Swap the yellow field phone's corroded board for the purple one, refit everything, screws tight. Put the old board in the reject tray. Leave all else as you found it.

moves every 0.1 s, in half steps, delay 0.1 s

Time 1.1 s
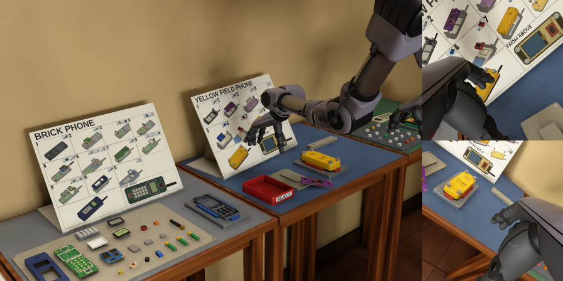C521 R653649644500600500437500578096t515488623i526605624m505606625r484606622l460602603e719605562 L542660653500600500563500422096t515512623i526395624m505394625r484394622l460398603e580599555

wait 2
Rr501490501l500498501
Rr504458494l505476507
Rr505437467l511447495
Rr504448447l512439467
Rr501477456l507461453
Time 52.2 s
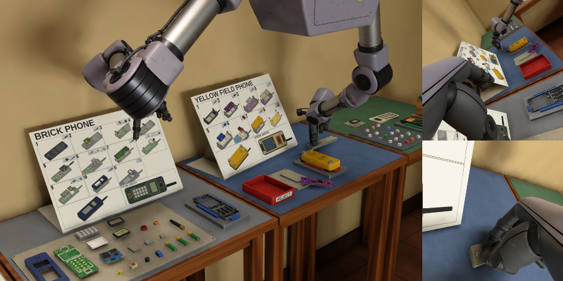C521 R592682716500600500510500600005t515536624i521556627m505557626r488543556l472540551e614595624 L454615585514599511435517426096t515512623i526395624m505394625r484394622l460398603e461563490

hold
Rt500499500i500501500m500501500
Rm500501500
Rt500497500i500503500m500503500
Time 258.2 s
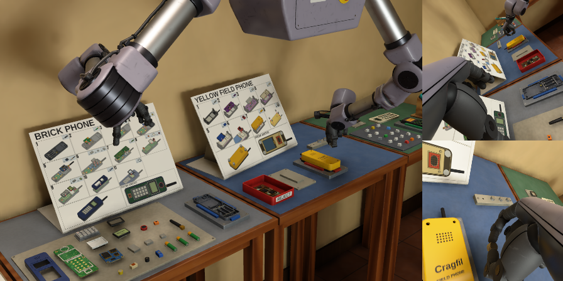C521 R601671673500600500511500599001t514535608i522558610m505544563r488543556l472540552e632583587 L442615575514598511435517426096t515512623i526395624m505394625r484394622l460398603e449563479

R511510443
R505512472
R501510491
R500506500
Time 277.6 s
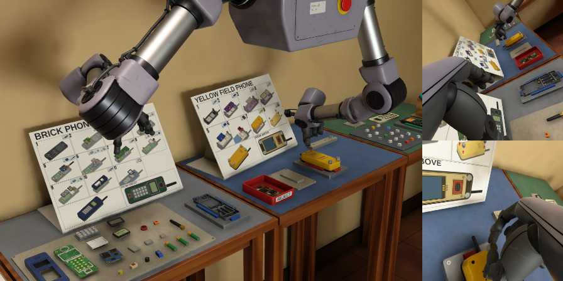C521 R578672679500600500522500598002t514534608i522557610m505545563r488543555l472540551e611599587 L442621574513599511435517426096t515512623i526395624m505394625r484394622l460398603e449569479

R498510494
R500506500
hold
hold
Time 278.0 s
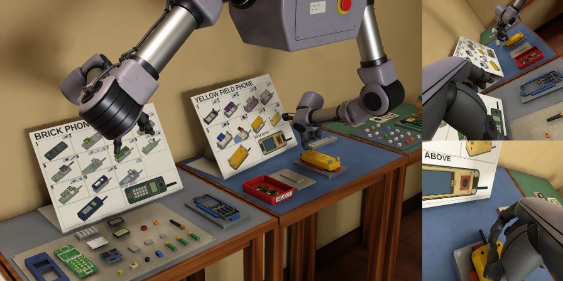C521 R577674678500600500522500598002t514534608i522557610m505545563r488543555l472540551e610599586 L442621575514599511435517426096t515512623i526395624m505394625r484394622l460398603e449569479

hold
R500502500
R500506500
R499510498
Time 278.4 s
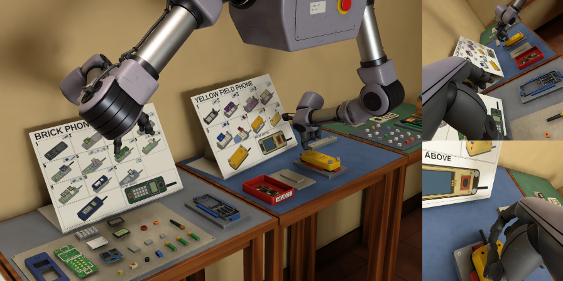C521 R577674678500600500522500598002t514534608i522557610m505545563r488543555l472540551e610599586 L442621575514599511435517426096t515512623i526395624m505394625r484394622l460398603e449569479

R497510499
R498510501
R498510501
R500510500
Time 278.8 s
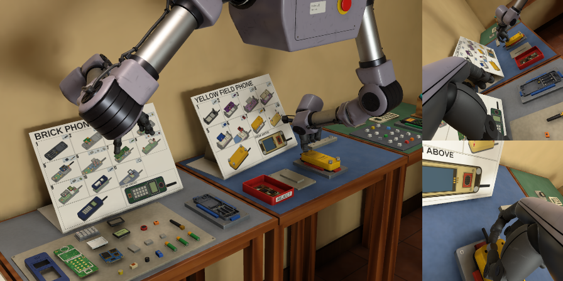C521 R577676678500600500522500598002t514534608i522557610m505545563r488543555l472540551e609599587 L442621575514599511435517426096t515512623i526395624m505394625r484394622l460398603e449569479

R499510498
R502508499
hold
R500500500
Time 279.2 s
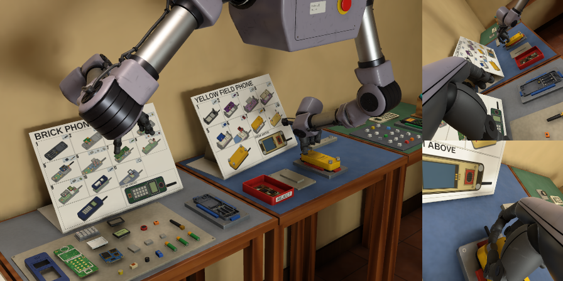C521 R577678677500600500522500598002t514534608i522557610m505545563r488543555l472540551e608600587 L442621575514599511435517426096t515512623i526395624m505394625r484394622l460398603e449569479

hold
hold
Rt502507497i499493496
Rt500501500i500499500
Rt500499500i500501500
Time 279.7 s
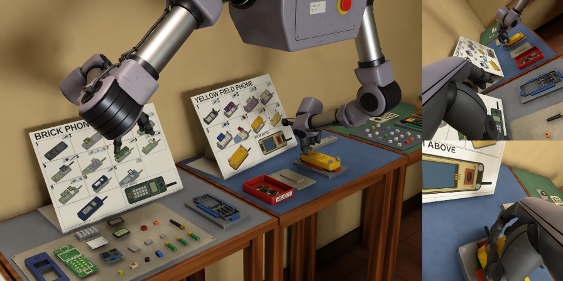C521 R577678677500600500522500598002t514534608i522557610m505545563r488543555l472540551e608600587 L442621575514599511435517426096t515512623i526395624m505394625r484394622l460398603e449569479

hold
Rt500499500i500501500
Rt500499500i500501500
Rt501495500i501506500m500500501r500500501
Rt502494500i501508499m500499505r500498505l500499504
Rt501496500i500505500m500498507r500497506l501497505
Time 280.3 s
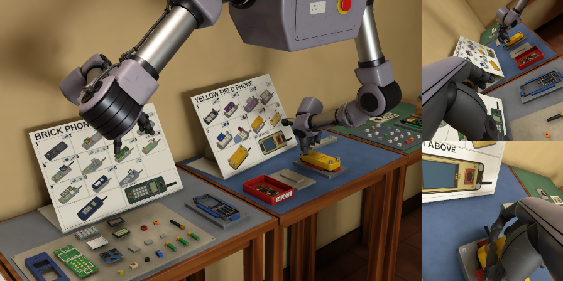C521 R577678677500600500522500598008t514530609i522561610m505545563r488543556l472540551e608600587 L442621575514599511435517426096t515512623i526395624m505394625r484394622l460398603e449569479

Rt501500500i500501500m500498508r500498507l501498506
R500494500m500500506r500499506l500499505
R500482500m500501504r500500504l500500504
R500474500
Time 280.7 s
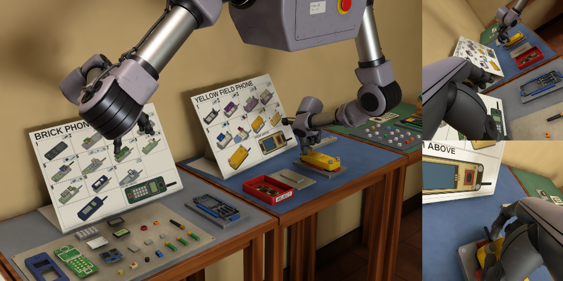C521 R577676677500600500522500598010t515528609i522564610m505543573r489540565l473538558e609599587 L442621575514599511435517426096t515512623i526395624m505394625r484394622l460398603e449569479

R500474500m500500502r500500501
R500482500m500500501
R500492500
hold
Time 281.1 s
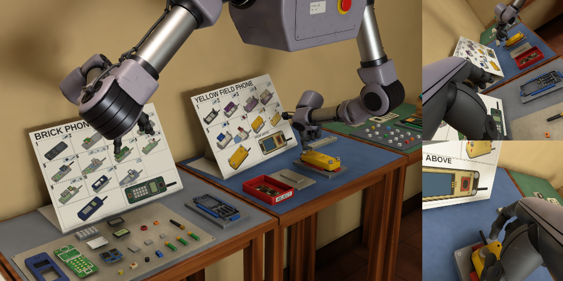C521 R577672677500600500522500598010t516529609i522564610m505543574r489540566l473538559e610599586 L442621575514598511435517426096t515512623i526395624m505394625r484394622l460398603e449569479

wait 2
L500502500
R500498500e504510498 L500510500e500510500
Re507520497 L500520500e497520499
R502500499e507524497 L500524500e497524499
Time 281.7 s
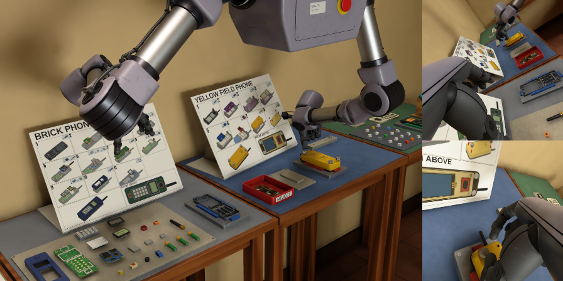C521 R576672677500600500522500598010t516529609i522564610m505543574r489540566l473538559e610600586 L442622575513599511435517426096t515512623i526395624m505394625r484394622l460398603e449570479

R500502500e506520499 L500520500e497520499
L500510500
hold
hold
